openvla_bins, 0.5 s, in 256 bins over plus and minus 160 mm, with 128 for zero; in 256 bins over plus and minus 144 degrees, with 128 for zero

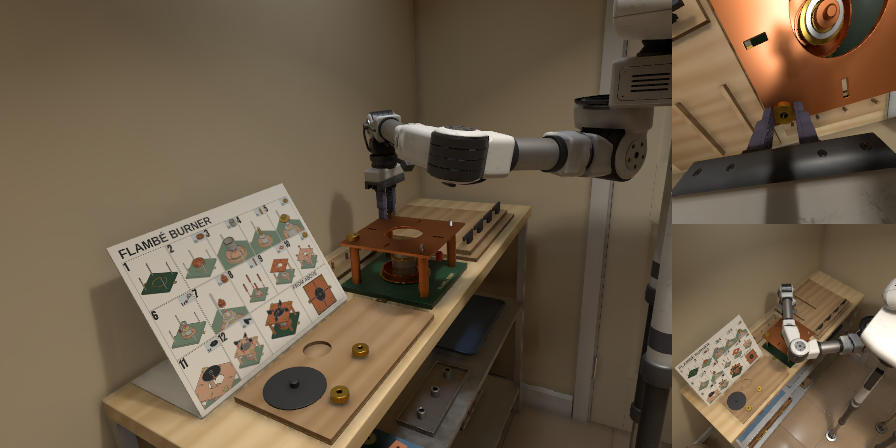R 132 -31 1160, 10 94 31, -65 30 -70, 28. Base. Camera 482, -10 -95 -31

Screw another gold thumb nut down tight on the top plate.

128 128 128 133 179 145 0 128 128 128
